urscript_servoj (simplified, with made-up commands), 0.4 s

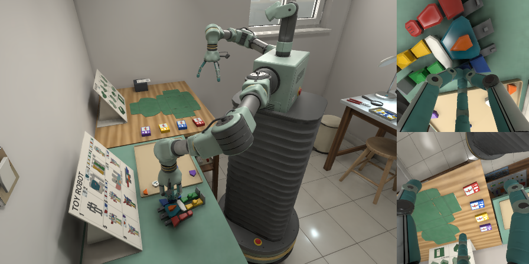R joints 102 29 -82 108 -119 124 128, 440 -103 310, 0 0 -100, 0 100 0, 142, tips 0 -82 147, 71 41 147, -71 41 147. L joints 83 104 -114 108 -118 70 54, 218 583 37, 1 1 -100, 38 92 1, 0, tips 0 6 147, 6 -3 146, -5 -4 148. Torso joints 396. Base. Camera -230 1049 748, 47 -70 -54, -83 -55 -1
right: servoj([1.7808, 0.5051, -1.4337, 1.8813, -2.0712, 2.1592, 2.2312])
right: rq_move(0)
right: set_thumb([0.000, -0.082, 0.147])
right: set_index([0.071, 0.041, 0.147])
right: set_middle([-0.071, 0.041, 0.147])
left: servoj([1.4428, 1.8213, -1.9900, 1.8891, -2.0661, 1.2206, 0.9478])
left: rq_move(255)
left: set_thumb([0.000, 0.006, 0.147])
left: set_index([0.006, -0.003, 0.146])
left: set_middle([-0.005, -0.004, 0.148])
set_torso([0.396])
set_base([0.000, 0.000, 0.0000])

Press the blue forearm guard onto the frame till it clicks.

right: servoj([1.7835, 0.5051, -1.4330, 1.8806, -2.0695, 2.1611, 2.2299])
left: servoj([1.4490, 1.8444, -1.9472, 1.9126, -2.0795, 1.2884, 0.9176])
left: set_thumb([0.000, -0.001, 0.144])
left: set_index([-0.001, 0.001, 0.143])
left: set_middle([0.004, 0.003, 0.142])
set_torso([0.394])
set_base([0.000, 0.000, -0.0005])
